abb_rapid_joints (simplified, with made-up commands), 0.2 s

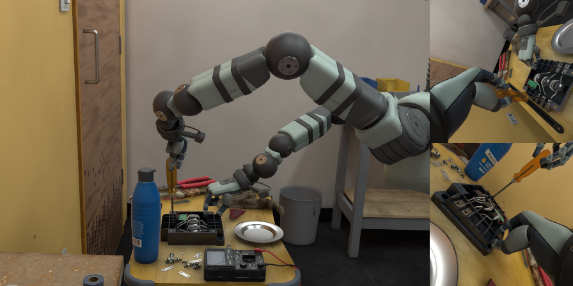R joints 88 -19 61 61 18 21 -58, 524 265 31, 22 22 -95, 64 70 31, 7, tips 13 25 104, 13 51 106, 6 38 53, -9 36 46. L joints 143 39 -11 79 -28 -47 -81, 545 388 196, 18 4 -98, -44 90 -4, 16, tips 10 -24 104, 20 -50 104, 5 -56 105, -9 -36 47. Torso joints 549. Camera -260 1230 566, 61 -75 -26, -77 -63 3
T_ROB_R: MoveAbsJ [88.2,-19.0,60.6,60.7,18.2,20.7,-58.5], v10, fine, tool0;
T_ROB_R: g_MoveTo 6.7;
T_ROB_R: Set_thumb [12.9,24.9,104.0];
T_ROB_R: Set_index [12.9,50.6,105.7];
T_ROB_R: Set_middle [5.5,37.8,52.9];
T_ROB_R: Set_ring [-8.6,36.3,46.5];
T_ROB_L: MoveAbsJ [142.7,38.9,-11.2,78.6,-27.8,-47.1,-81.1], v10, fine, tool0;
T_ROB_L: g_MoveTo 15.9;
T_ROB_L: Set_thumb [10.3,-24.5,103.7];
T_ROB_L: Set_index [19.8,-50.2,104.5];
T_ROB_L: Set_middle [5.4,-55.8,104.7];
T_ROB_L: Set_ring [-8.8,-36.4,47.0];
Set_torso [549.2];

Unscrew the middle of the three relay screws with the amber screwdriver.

T_ROB_R: MoveAbsJ [87.9,-19.1,60.3,60.2,17.9,20.5,-58.7], v20, fine, tool0;
T_ROB_R: g_MoveTo 0.0;
T_ROB_R: Set_thumb [15.4,44.9,97.1];
T_ROB_R: Set_index [17.9,26.2,94.0];
T_ROB_R: Set_middle [5.5,37.8,52.7];
T_ROB_R: Set_ring [-8.6,36.3,46.4];
T_ROB_L: MoveAbsJ [146.0,37.1,-13.6,85.0,-23.5,-37.9,-76.9], v150, fine, tool0;
T_ROB_L: g_MoveTo 0.8;
T_ROB_L: Set_thumb [12.6,-41.5,97.7];
T_ROB_L: Set_index [19.8,-48.3,103.5];
T_ROB_L: Set_middle [4.2,-42.0,99.3];
